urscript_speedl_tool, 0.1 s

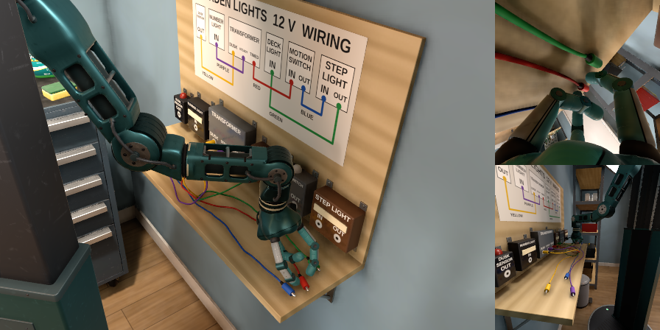R 131 681 611, 40 77 -50, 48 -64 -60, 35, tips 0 29 106, 21 12 152, -21 12 152. Base. Camera 690, 2 56 83, 100 -3 0

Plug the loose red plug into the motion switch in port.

speedl(in_tool([0.000, 0.000, 0.000, 0.00, 0.00, 0.00]), a=5)
rq_move(196)
set_thumb([0.000, 0.000, 0.000])
set_index([0.000, 0.000, 0.000])
set_middle([0.000, 0.000, 0.000])
set_base([0.000, 0.000, 0.00])
